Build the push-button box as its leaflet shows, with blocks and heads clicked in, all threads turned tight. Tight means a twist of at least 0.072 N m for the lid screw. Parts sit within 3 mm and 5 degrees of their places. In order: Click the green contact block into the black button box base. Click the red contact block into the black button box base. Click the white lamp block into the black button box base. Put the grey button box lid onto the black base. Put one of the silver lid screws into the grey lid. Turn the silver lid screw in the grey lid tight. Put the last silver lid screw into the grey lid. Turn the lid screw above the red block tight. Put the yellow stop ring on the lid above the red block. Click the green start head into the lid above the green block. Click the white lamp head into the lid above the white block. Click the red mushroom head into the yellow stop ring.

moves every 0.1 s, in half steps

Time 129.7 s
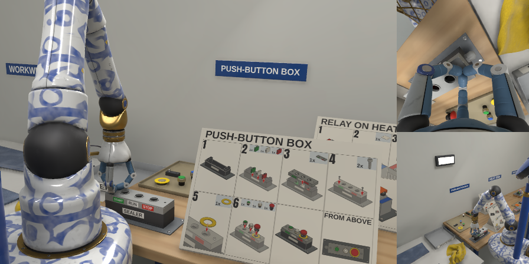C514 R442601491499600498516502599004t500490632i509504632m491505632e432472447

R500502502500610498500
R500502500500610498500
R500502500500610498500
R500502500500610498500
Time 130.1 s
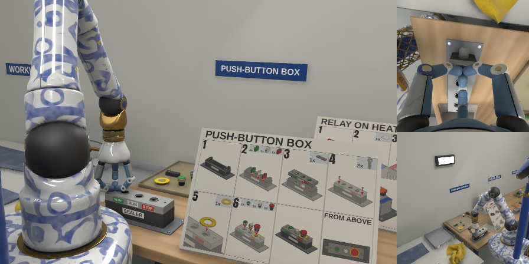C514 R443601491499600499582501557004t500490632i508504632m491505632e426473447

R500502500500610498500
R500502500500612498500
R500502500500612498500
R500502500500610498500e458514504
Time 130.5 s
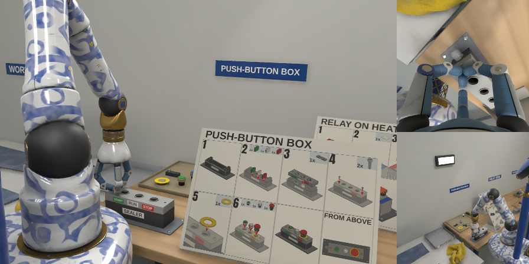C514 R443601491500600499598500480004t500490632i508504632m491505632e420475448

R500502500500610498500
R500502500500610498500
R500502500500610498500
R500502498500610498500
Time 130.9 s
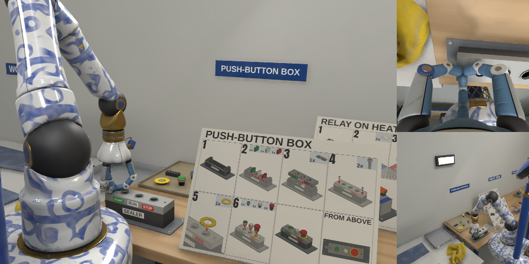C514 R443601491500600499554499416004t500490632i509504632m491505632e411478448

R500502498500612498500
R500502498498610498500
R500502498498610498500e448534509
R500504498500610498500
